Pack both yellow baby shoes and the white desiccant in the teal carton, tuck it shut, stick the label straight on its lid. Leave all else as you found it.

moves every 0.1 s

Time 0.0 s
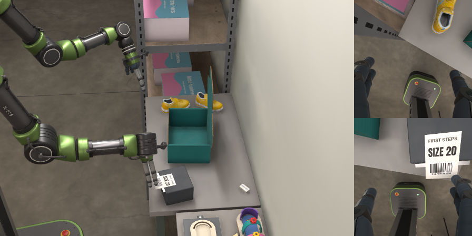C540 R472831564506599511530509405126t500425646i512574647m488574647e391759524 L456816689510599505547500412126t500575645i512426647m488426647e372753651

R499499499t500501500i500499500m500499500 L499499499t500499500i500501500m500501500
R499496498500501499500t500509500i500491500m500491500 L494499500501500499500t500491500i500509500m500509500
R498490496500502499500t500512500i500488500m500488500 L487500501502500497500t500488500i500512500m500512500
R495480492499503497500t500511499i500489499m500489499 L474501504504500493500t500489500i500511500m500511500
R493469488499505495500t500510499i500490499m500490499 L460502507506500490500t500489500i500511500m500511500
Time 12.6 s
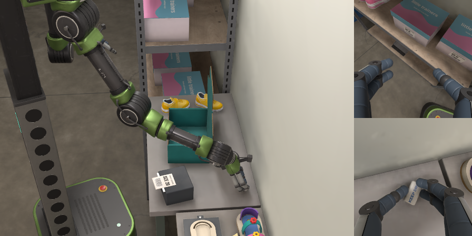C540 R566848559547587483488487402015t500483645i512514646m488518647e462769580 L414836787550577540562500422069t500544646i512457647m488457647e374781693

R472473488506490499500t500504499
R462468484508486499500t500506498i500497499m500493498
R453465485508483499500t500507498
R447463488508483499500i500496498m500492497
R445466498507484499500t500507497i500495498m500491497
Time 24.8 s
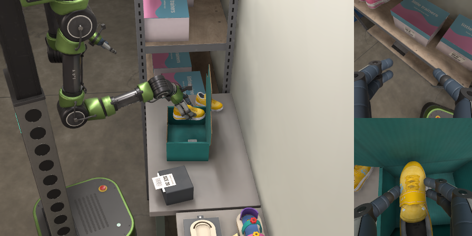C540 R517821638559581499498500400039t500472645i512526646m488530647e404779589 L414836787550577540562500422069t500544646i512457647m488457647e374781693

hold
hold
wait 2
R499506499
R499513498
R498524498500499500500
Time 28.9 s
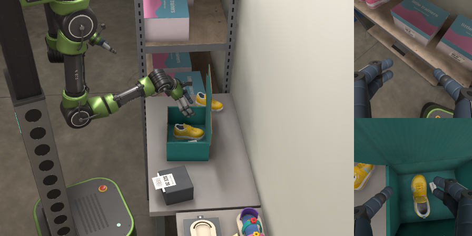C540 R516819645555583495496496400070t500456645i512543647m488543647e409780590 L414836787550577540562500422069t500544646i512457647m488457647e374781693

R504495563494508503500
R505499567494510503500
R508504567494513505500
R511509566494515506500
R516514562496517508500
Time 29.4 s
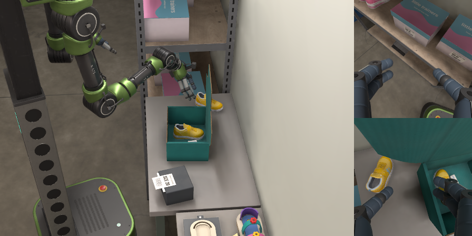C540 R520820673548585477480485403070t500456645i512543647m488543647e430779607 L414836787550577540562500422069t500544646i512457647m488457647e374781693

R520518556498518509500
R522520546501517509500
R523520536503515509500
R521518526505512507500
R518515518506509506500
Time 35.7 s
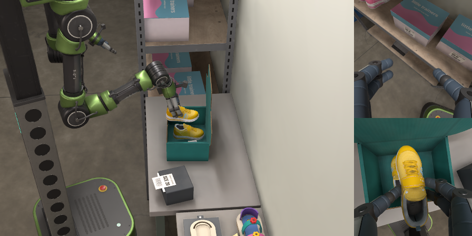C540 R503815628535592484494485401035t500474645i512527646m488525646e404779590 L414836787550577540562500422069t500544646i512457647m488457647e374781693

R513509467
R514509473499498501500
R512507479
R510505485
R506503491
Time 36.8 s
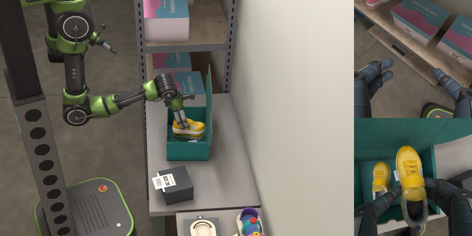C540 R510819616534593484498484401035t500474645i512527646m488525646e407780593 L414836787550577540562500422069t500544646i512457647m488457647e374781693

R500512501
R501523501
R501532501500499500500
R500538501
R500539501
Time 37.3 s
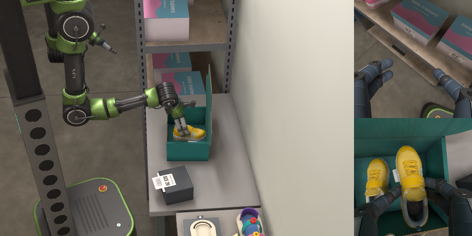C540 R510831617534593484498484401035t500474645i512527646m488525646e407780593 L414836787550577540562500422069t500544646i512457647m488457647e374781693

R499536500
R499532500
R499527500
R499522500
R499517499
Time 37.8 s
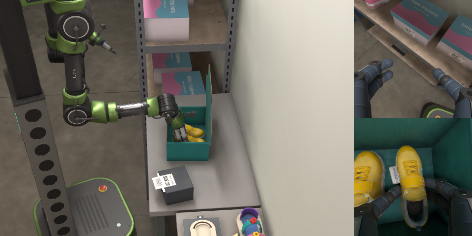C540 R510845617534593484498484401035t500474645i512527646m488525646e407780593 L414836787550577540562500422069t500544646i512457647m488457647e374781693

R499512499t500508498i500493498m500494498
R499508499t500502500i500497500m500498500
Rt500498501i500499500m500499500
R500505499t500496501i500501500m500501500
Rt500495500i500501499m500501499
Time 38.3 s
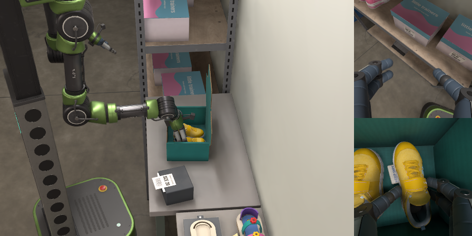C540 R510846617534593485498484401039t500473644i512531647m488529647e407780593 L413836787550577540562500422069t500544646i512457647m488457647e374781693

Rt500494500i500502499m500502499
Rt500489501i500506500m500508499
R500501499500500500500t500488501m500508500
Rt500490502i500504501m500505501
Rt500498501
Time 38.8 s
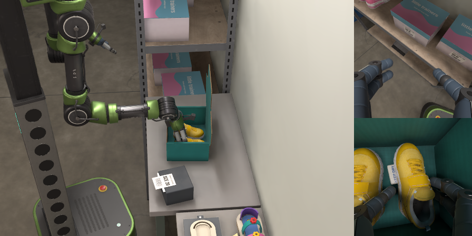C540 R511847617534593485499484401059t500460646i512537647m488536647e407780593 L414836787550577540562500422069t500544646i512457647m488457647e374781693

Rt500502500
hold
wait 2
R499492499 L494498497500497500500t500492500i500508500m500508500
R499484499 L487497493500494500500t500488500i500512500m500512500
R499473500 L475496487500489500500t500488500i500512500m500512500
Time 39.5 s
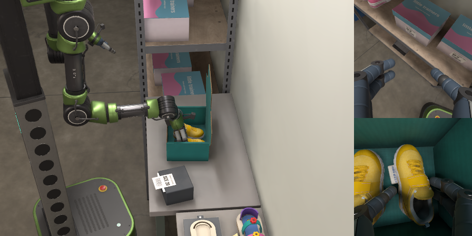C540 R511845617534593484499484401057t500462645i512537647m488536647e407780593 L412836786549577541565500424057t500538646i512463647m488463647e374780691

R499467501t500504501i500496500m500495500 L465495482500485500500t500488500i500512500m500512500
R498467502501499500500t500511501i500488500m500489500 L456494478501481500500t500493498i500505499m500505499
R498471504501497500500t500504499i500497499m500497499 L452493476501478500500t500497500i500502500m500502500
R497475508501496500500t500503500i500497500m500497500 L453493477500478500500t500495499i500504499m500504499
R497478513501494500500t500502500i500498500m500498500 L456494479500480500500t500487497i500510498m500510498
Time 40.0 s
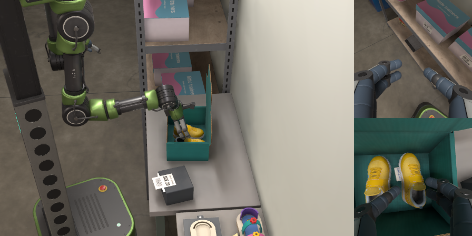C540 R510832619535593486501485401044t500469645i512530646m488530647e406780593 L394833778536577553583500444036t500527645i512473646m488473646e380778675

R495479523503490500500t500508499i500494499m500494499 L463495482500483500500t500498500i500502500m500502500
R493479532504486500500t500503500i500497500m500497500 L469496485500486500500t500504501
R490478539505482499500t500503499i500497499m500497499 L477497489500489500500
R489477542506481499500t500507498i500494499m500494499 L483498492500493501500i500498501m500498501
R488473539506480499500t500502500i500499500m500499500 L490499496500496501500
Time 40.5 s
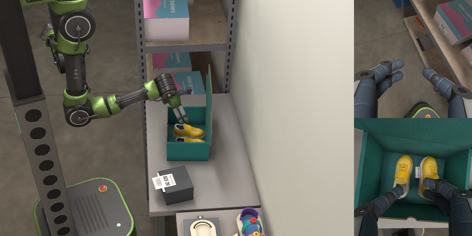C540 R507822633537593499522490403031t500476644i512525646m488524646e408780592 L380831772525577559593500462033t500526645i512475646m488475646e388776669

R487468535506481499500t500504500i500497500m500497500 L495499498
R487464531506482499500t500496501i500502501m500502501
R487463530505483499500
R488466526504485499500t500496501
R489471522504487499500
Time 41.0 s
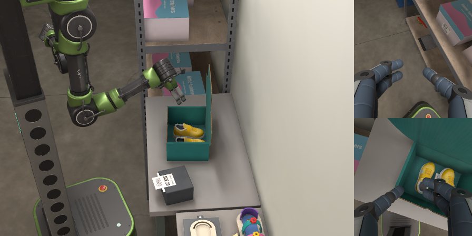C540 R502808648537592516547497412033t500475645i512525647m488524647e413780593 L379831772523577560593500464034t500526645i512475647m488475647e388775669

R492478516504490500500m500501500
R494485511503493500500
R496491506
hold
hold
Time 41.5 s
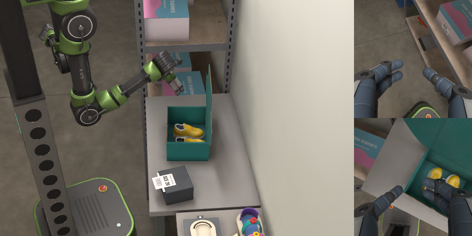C540 R500801653535591523555499417034t500474646i512525647m488525647e415781594 L379831772523577560593500463034t500526645i512475647m488475647e388775669

hold
hold
hold
R500500500
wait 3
B500500499
B497499492
B492499480
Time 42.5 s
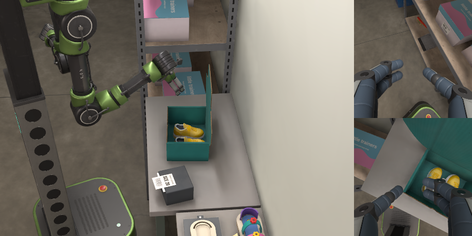C540 R500801652536591522554499416034t500474646i512525647m488525647e415781593 L380831772524577559593500463034t500526645i512475647m488475647e388775669

B486498465
B481497452
B477496442
B474496435
B472496430
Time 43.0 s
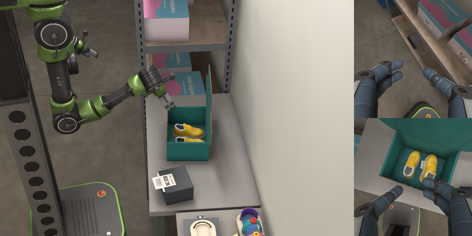C540 R491801623539591515538500407034t500474646i512525647m488525647e396781582 L396831763535577554584500446034t500526645i512475647m488475647e385775661

B472497428
B473497430
B474497435
B477497443
B482497454
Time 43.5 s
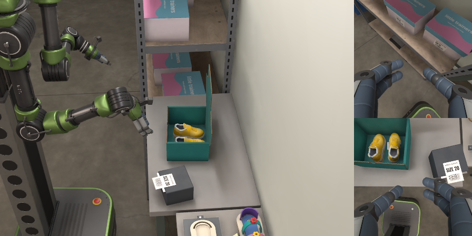C540 R470801588542591505513500401034t500474646i512525647m488525647e368781572 L414831748547577543567500426034t500526645i512475647m488475647e377775652

B487498467
B493499481
hold
hold
hold
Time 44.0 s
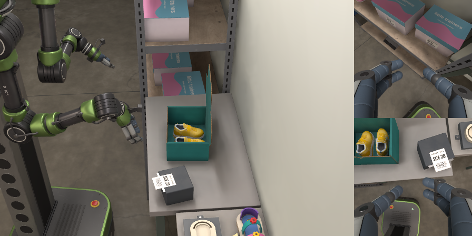C540 R463801580542591502506500400034t500474646i512525647m488525647e361781571 L418831743550577540562500422034t500526645i512475647m488475647e375775650

hold
hold
R497499500
hold
hold
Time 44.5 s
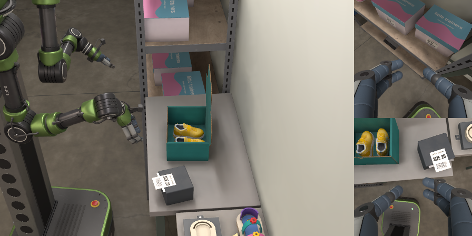C540 R463801580542591502506500400034t500474646i512525647m488525647e361781571 L418831743550577540562500422034t500526645i512475647m488475647e375775650

hold
R504501499499498499500 L502500497499503501500
R510502497499495498500 L504501493498506502500
R519504495497492496500 L507502489497509504500
R528506493496488495500 L510503484495512505500
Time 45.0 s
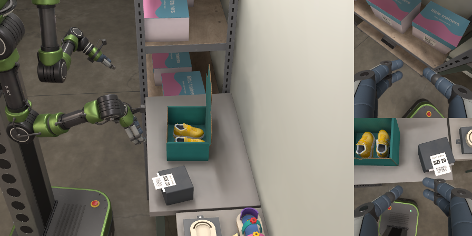C540 R467802580544590503511498401034t500474646i512525647m488525647e364781571 L420832741550579536558500418034t500526645i512475647m488475647e374776651

R537507492494485494500 L514503479494516507500
R545509491494482494500 L518503474494519508500
R550510491493481493500 L521503470495520509500
R553511490493480493500 L522502467495520510500
R555511490493480493500 L523501463497521510500
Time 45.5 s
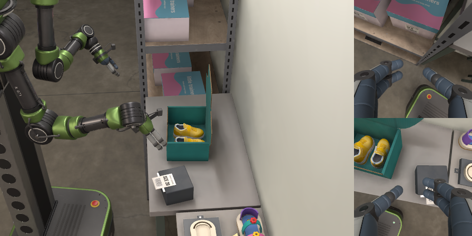C540 R487807576551586507536486408034t500474646i512525647m488525647e383779568 L428834729546587516534499406034t500526645i512475647m488475647e368777656

R557511490492481494500 L526499459498521510500
R558510489492481494500 L529497454500521510500
R558510488492481493500 L532495450502520510500
R556509488493481492500 L534493447505519509500
R553509490493481492500 L536490445508518507500
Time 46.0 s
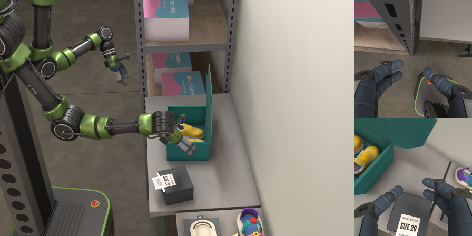C540 R513812571556582514559472424034t500474646i512525647m488525647e407770564 L441833709535594505504504400034t500526645i512475647m488475647e359777663

R546507495494483493500 L538487446510517505500
R538506501495484494500 L540485448511516503500
R529505507496487494500 L544482452511516500500
R521504512496489495500 L548481458511517498500
R513503515496492496500 L553479467510519495500
